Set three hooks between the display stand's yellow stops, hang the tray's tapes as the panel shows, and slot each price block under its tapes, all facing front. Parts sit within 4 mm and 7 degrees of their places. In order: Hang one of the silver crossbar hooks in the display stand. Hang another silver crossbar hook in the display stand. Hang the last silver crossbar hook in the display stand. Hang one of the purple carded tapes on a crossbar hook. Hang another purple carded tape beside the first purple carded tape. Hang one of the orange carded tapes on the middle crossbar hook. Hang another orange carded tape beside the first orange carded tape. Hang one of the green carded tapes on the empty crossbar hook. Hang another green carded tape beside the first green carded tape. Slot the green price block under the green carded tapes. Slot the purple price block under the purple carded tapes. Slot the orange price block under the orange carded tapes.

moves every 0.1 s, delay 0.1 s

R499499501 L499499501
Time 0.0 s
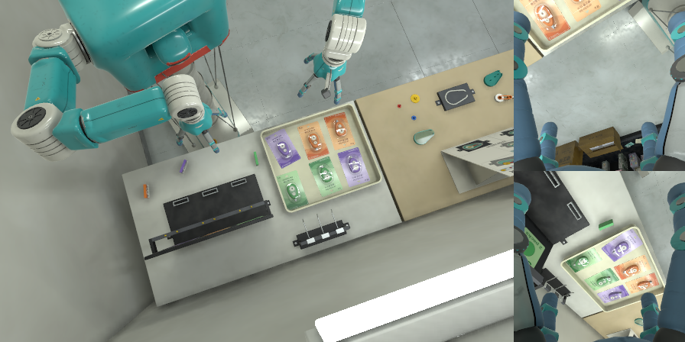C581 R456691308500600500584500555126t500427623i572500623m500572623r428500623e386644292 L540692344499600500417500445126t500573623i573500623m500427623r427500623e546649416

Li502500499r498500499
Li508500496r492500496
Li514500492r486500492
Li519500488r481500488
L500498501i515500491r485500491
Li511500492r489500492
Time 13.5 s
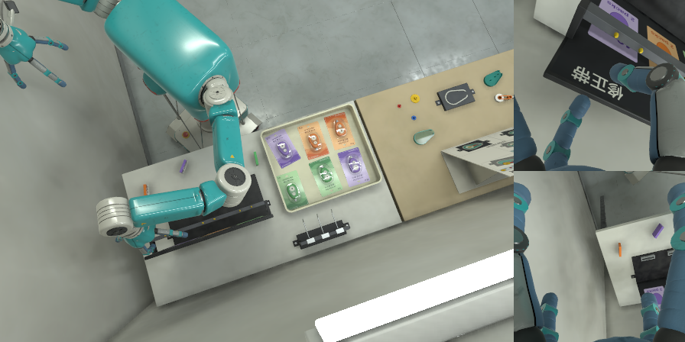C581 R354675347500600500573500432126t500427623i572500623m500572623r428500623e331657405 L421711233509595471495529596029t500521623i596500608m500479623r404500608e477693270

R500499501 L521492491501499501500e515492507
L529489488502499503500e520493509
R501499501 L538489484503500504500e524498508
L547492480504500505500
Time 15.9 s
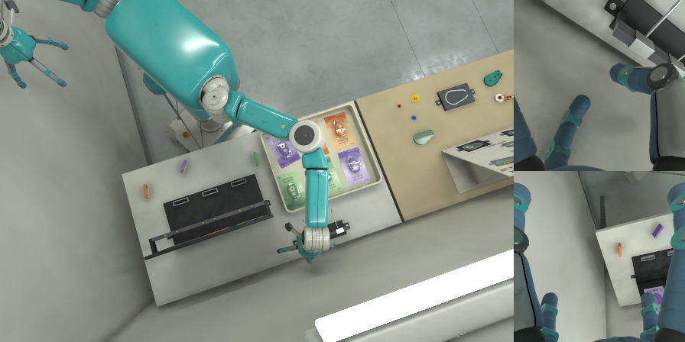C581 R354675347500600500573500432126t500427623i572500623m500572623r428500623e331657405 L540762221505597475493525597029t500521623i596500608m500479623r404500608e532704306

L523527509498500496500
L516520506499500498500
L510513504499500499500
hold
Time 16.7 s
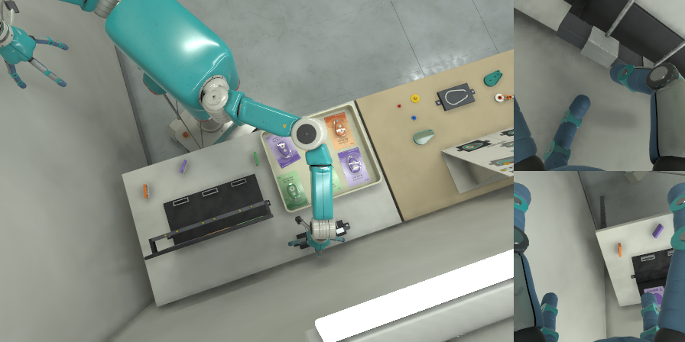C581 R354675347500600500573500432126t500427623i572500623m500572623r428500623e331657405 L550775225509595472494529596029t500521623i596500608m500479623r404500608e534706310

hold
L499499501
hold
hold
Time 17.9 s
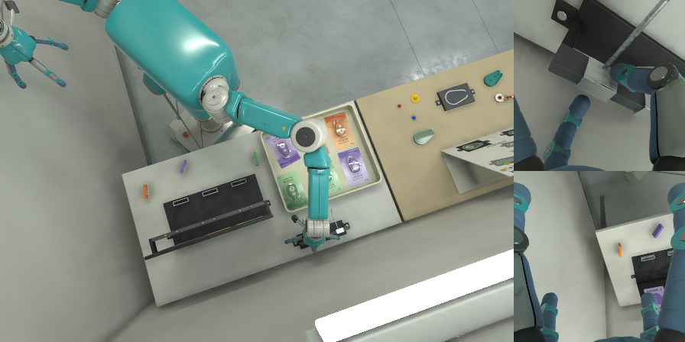C581 R354675347500600500573500432126t500427623i572500623m500572623r428500623e331657405 L548783226509596472494529596029t500521623i596500608m500479623r404500608e534706309

hold
hold
Lt500492500m500505500
Lt500490500
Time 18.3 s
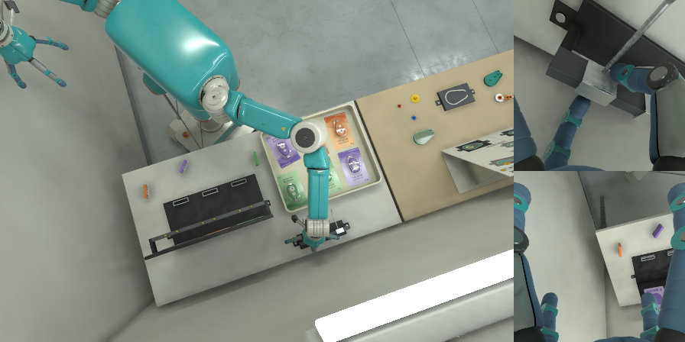C581 R354675347500600500573500432126t500427623i572500623m500572623r428500623e331657405 L548784226509595472494529596029t500521623i596500608m500479623r404500608e533706308

Lt500495500m500506500
Lt500502500m500506500
Lt500500499
Lt500489495i498500502m500511494r502500502
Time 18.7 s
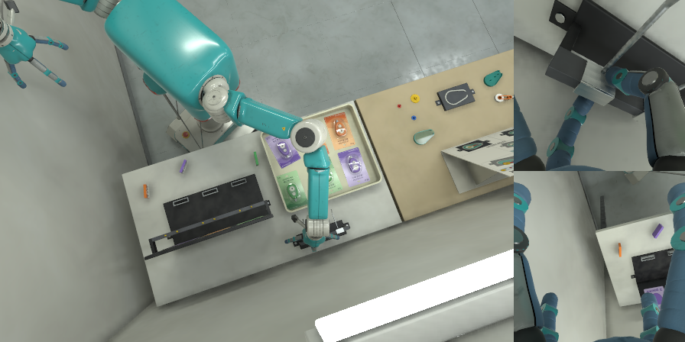C581 R354675347500600500573500432126t500427623i572500623m500572623r428500623e331657405 L548784226509596472494529596018t500517624i596500608m500485624r404500608e533706308

Lt500478489i495500504m500523484r505500504
Lt500476486m500527479r505500504
Lt500476484i495500504m500529477r505500504
L500496499t500475483i495500504m500531474r505500504
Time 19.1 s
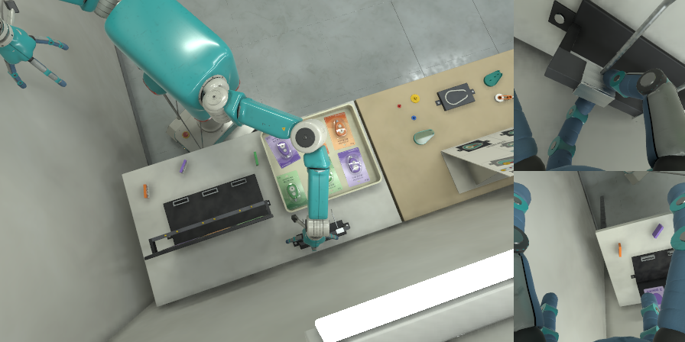C581 R354675347500600500573500432126t500427623i572500623m500572623r428500623e331657405 L548784226509596472494528596012t500514623i592500612m500488622r408500612e533706308

L500491499t500473481i495500504m500533471r505500504
L501485500i494500504r506500504
L500478499t500474481i494500504r506500504
L500473499i494500504m500532472r506500504
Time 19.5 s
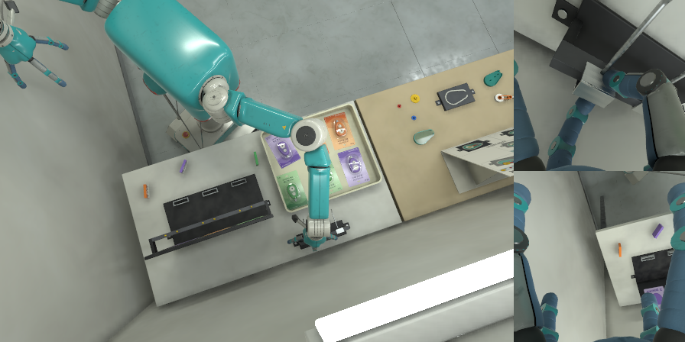C581 R354675347500600500573500432126t500427623i572500623m500572623r428500623e331657405 L548780227509596473494528596011t500513623i586500616m500489621r414500616e534706309

L496467497501499499500t500472479i494500503m500532472r506500503
L491461495503499499500t500471478i495500503m500533471r505500503e498497497
L482454490504499498500t500471477m500533470e494496490
L474450486505498497500i496500502r504500502e489495481
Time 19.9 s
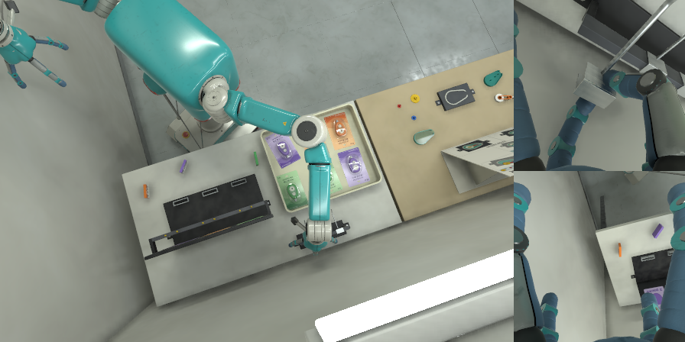C581 R354675347500600500573500432126t500427623i572500623m500572623r428500623e331657405 L545765225511596475493526596011t500513622i580500620m500489621r420500620e534704310

L468451485506498497500t500470477i498500501r502500501
L465452484506498498500
L462453485506498498500
L460455486506498498500
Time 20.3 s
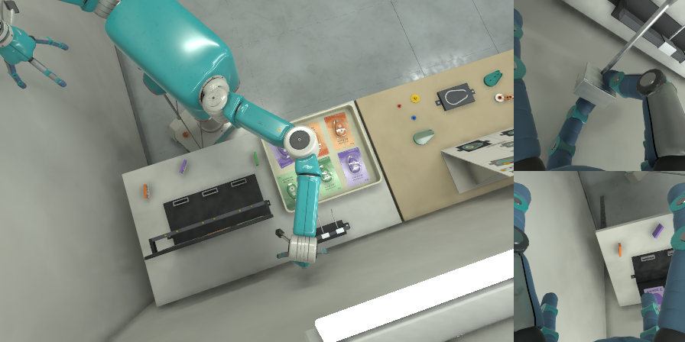C581 R354675347500600500573500432126t500427623i572500623m500572623r428500623e331658405 L530743218515597484492518598010t500513622i578500621m500489621r422500621e527702300

L459457488505498498500
L459459491504498498500
L465465494503499498500
L475475497502500499500
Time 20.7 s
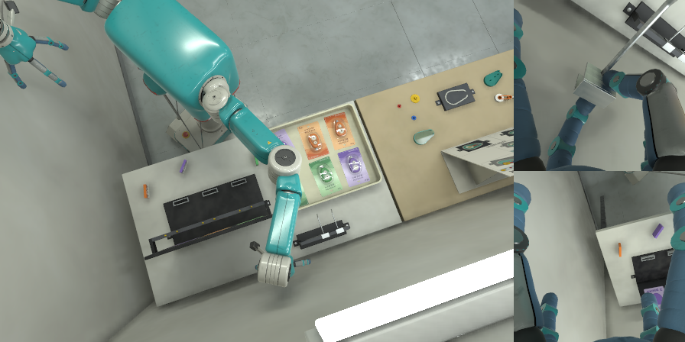C581 R354675347500600500573500432126t500427623i572500623m500572623r428500623e331658405 L512725212519598491489511599010t500513622i578500621m500489621r422500621e514702285

L481482498501500499500e483491490
L481482498501500499500e483485495
L476479500t500470476i499500500m500533471r501500500e482480497
L471475501e480477499
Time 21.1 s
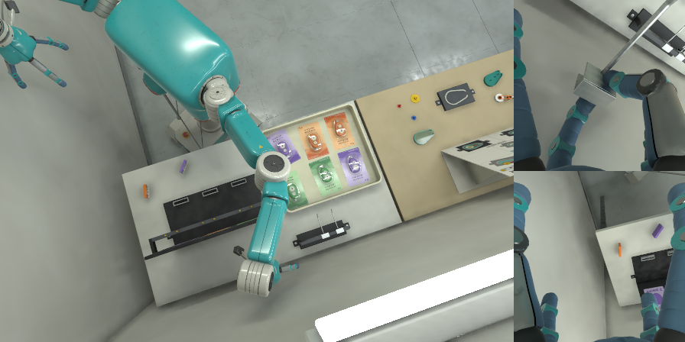C581 R354675347500600500573500432126t500427623i572500623m500572623r428500623e331657405 L502716211520598493489509599010t500513622i578500621m500489621r422500621e505697279

L464469504498500500500e479473501
L457465508497500500500i498500501m500533472r502500501e478472504
L452466513495501500500e484475507
L449470518493502500500e492480509
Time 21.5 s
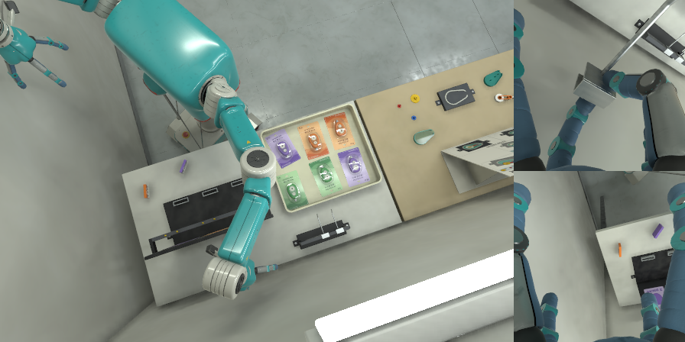C581 R354675347500600500573500432126t500427623i572500623m500572623r428500623e331657405 L485703214521597490489513599010t500513622i576500622m500489621r424500622e496686280

L449478525491503501500e503488510
L450487530489503502500e509495508
L452499532488503502500e513501506
L455512533489502502500
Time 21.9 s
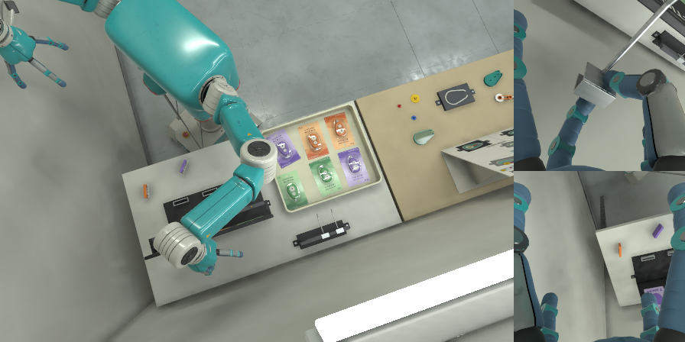C581 R354675347500600500573500432126t500427623i572500623m500572623r428500623e331658405 L463696224519595474494528596010t500513622i575500622m500489621r425500622e496680284

L458524532490502502500
L462534529491502502500
L466540525493502502500
L471542520495502502500
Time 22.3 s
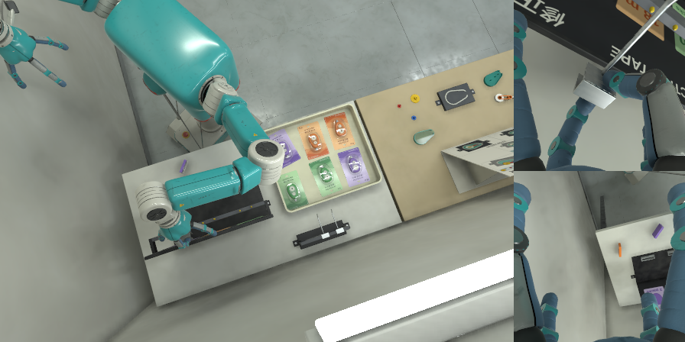C581 R354675347500600500573500432126t500427623i572500623m500572623r428500623e331657405 L445708237517590459496543590010t500513622i575500622m500489621r425500622e500683284

L477536514497501501500e495500497
L483529510498500501500t500470475m500533473
L488521507
L492515504500501500500
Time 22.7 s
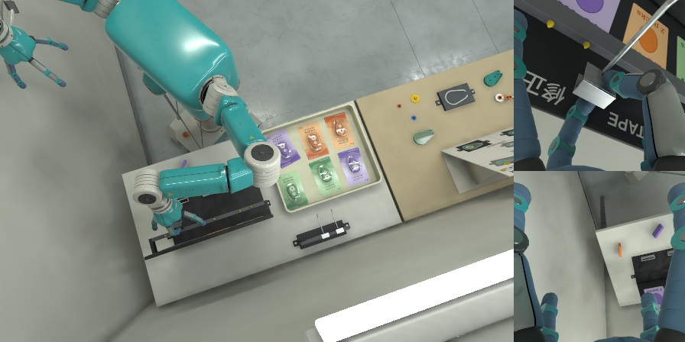C581 R354675347500600500573500432126t500427623i572500623m500572623r428500623e331657405 L435724242515587454496547588010t500513622i575500622m500489621r425500622e498684283

L496507502
hold
hold
hold
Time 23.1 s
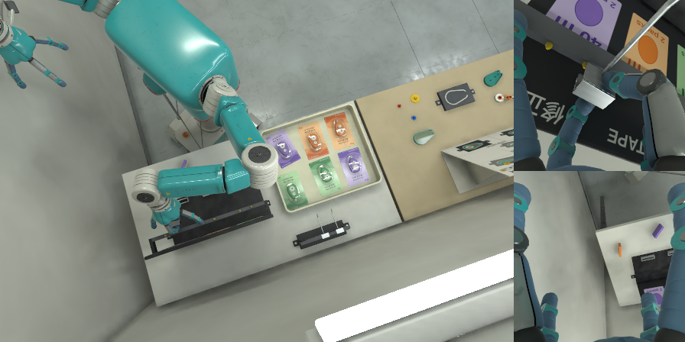C581 R354675347500600500573500432126t500427623i572500623m500572623r428500623e331657405 L433727243515587454497547588010t500513622i575500622m500489621r425500622e497684282

hold
L492501494499498501500
L484503489498497502500
L484505489497497502500
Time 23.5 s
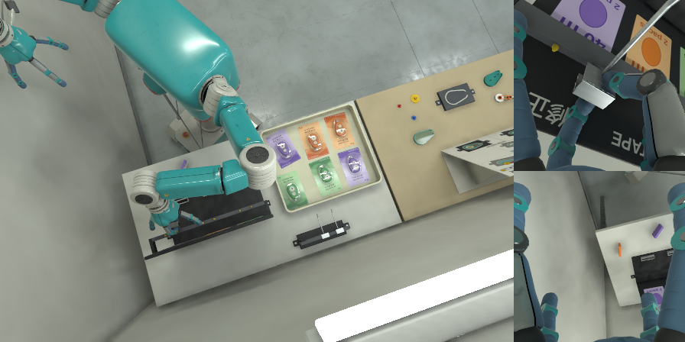C581 R354675347500600500573500432126t500427623i572500623m500572623r428500623e331657405 L431727241515587453495548588010t500513622i575500622m500489621r425500622e495683281

L489506493497497503500
L496506496498498502500
L500507498
L502504498
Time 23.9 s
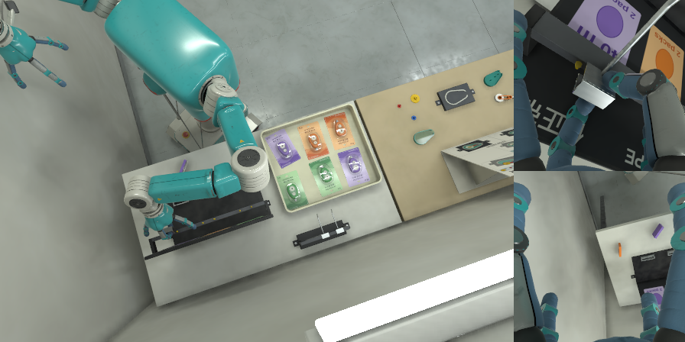C581 R354675347500600500573500432126t500427623i572500623m500572623r428500623e331657405 L427731238514586451491551586010t500513622i575500622m500489621r425500622e491683279

L502501497501500501500
L502498496506500503500
L502497496512500504500
L503498495514501504500
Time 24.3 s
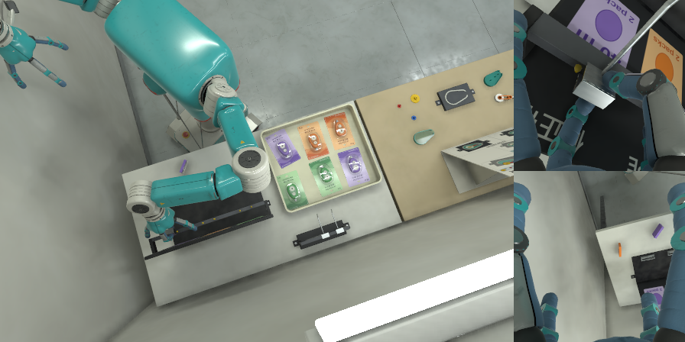C581 R354675347500600500573500432126t500427623i572500623m500572623r428500623e331657405 L428732237512589457489544589010t500513622i575500622m500489621r425500622e491684279

L503499495514501504500e500501500
L503501496510501503500
L502504497505502502500
L503508498
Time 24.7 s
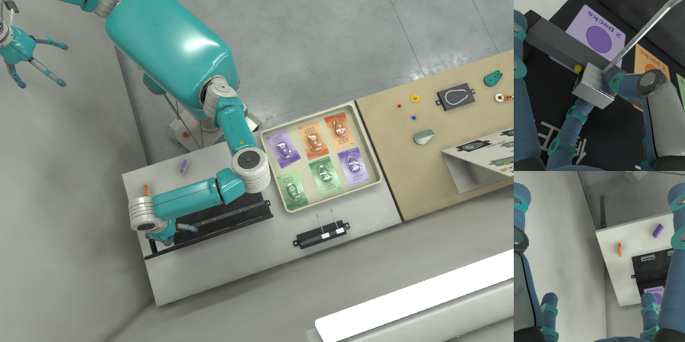C581 R354675347500600500573500432126t500427623i572500623m500572623r428500623e331658405 L428732236506596473489527596011t500512622i575500622m500488622r425500622e491684279

L503509498500501500500
L502510498499501499500
L502509499498501499500
L502506499
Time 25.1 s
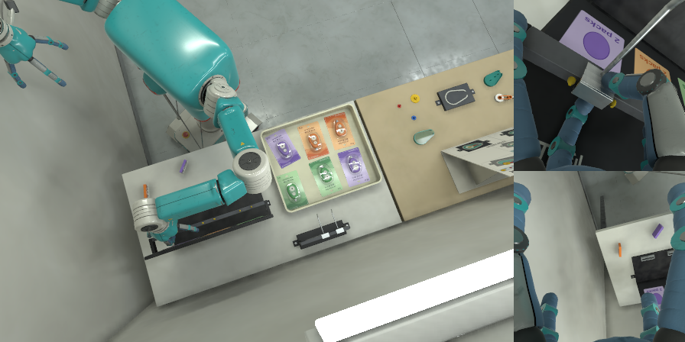C581 R354675347500600500573500432126t500427623i572500623m500572623r428500623e331658405 L428736236506596474490527596011t500512621i575500622m500488622r425500622e492686278

hold
Lm500535470
hold
L501499500500500500500
hold
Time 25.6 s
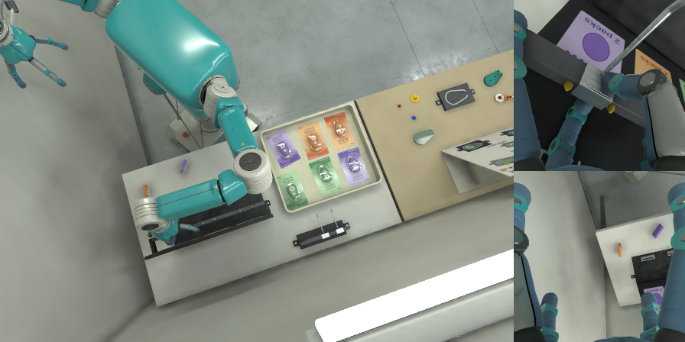C581 R354675347500600500573500432126t500427623i572500623m500572623r428500623e331658405 L428737236506596473491527596011t500511621i575500622m500487622r425500622e492686278

hold
hold
L501499500500500500500
hold
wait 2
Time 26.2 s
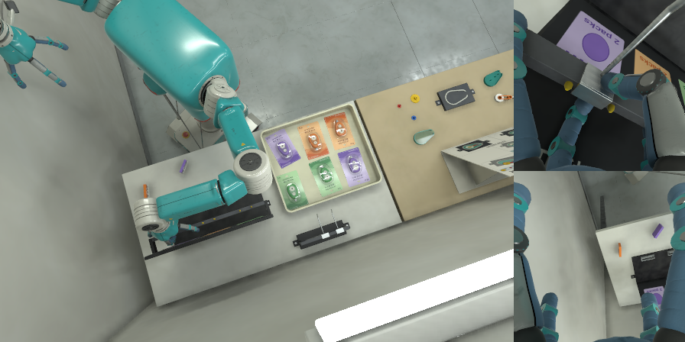C581 R354675347500600500573500432126t500427623i572500623m500572623r428500623e331658405 L428737236505596474490527596011t500512621i575500622m500487622r425500622e492686278

Lt500473479m500535471
Lt500486492m500519489
Lt500501500m500501500
Lt500502500m500499500
Lt500502500m500498500
Lt500503499m500497499
L500499501t500505500i507500496m500494500r493500496
Lt500507501i512500494r488500494
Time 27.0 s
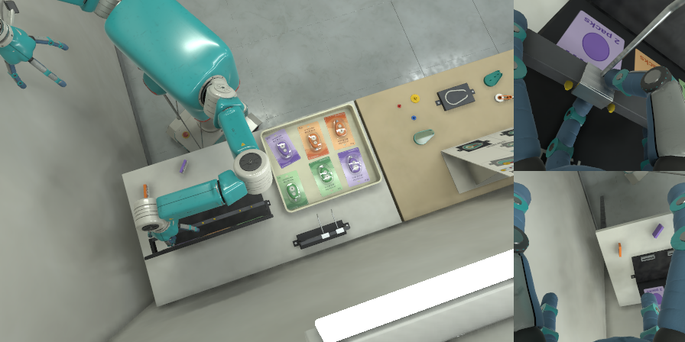C581 R354675347500600500573500432126t500427623i572500623m500572623r428500623e331658405 L428737236506596474490527596018t500516621i575500622m500484623r425500622e492686278

Lt500504502i514500492r486500492
Li512500492r488500492
L501498500
L500493501499500499500i505500496r495500496
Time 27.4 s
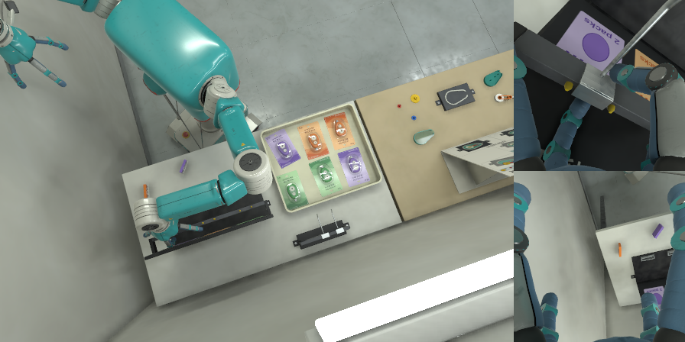C581 R354675347500600500573500432126t500427623i572500623m500572623r428500623e331658405 L428737236505596474491527596028t500521623i588500615m500479623r412500615e492686278

L499485504
L499476508
L499469510501501501500
L506463509501501503500i503500497r497500497
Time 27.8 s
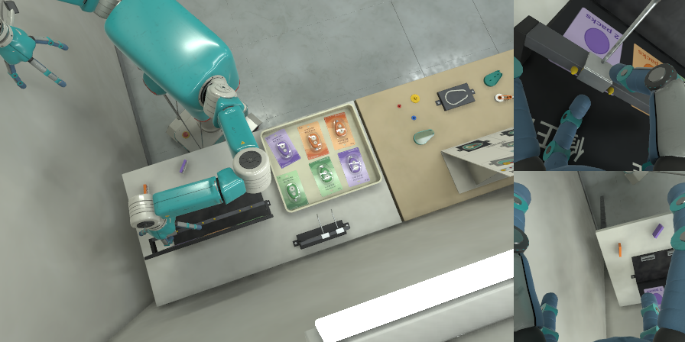C581 R354675347500600500573500432126t500427623i572500623m500572623r428500623e331658405 L428730238506596473491527596028t500521623i591500613m500479623r409500613e492685279

L515458508502501505500i503500497r497500497
L530459503503502507500
L544464498503502509500
L554472493503502509500
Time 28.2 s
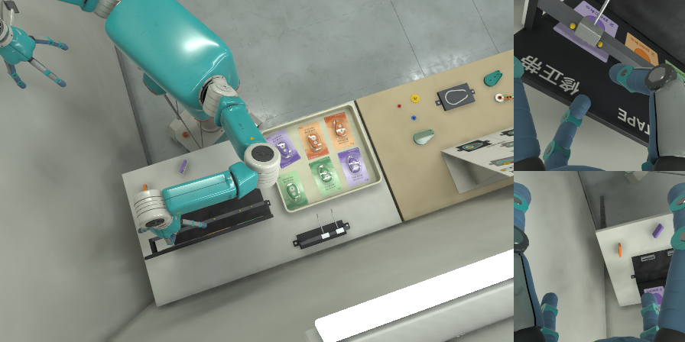C581 R354675347500600500573500432126t500427623i572500623m500572623r428500623e331658405 L436712240497597476491523597028t500521623i590500614m500479623r410500613e498684282

L559479490503502509500
L561487488503502508500
L562493488502501506500
L558498489501501505500
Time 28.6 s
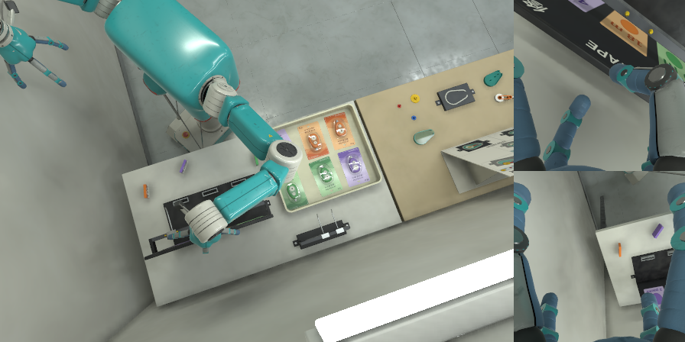C581 R354675347500600500573500432126t500427623i572500623m500572623r428500623e331658405 L462705236483597481491517598028t500521623i590500614m500479623r410500614e512694286

L552501490501501504500
L543503492501501502500
L534504494
L531505495500500500500
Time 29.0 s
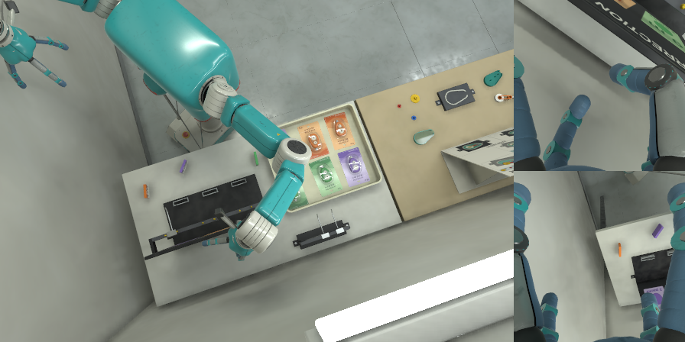C581 R354675347500600500573500432126t500427623i572500623m500572623r428500623e331658405 L483706232477596483492515599028t500521623i590500614m500479623r410500614e519701290

L536507495e509505509
L545512494
L554517493499500499500
L557522494499499497500
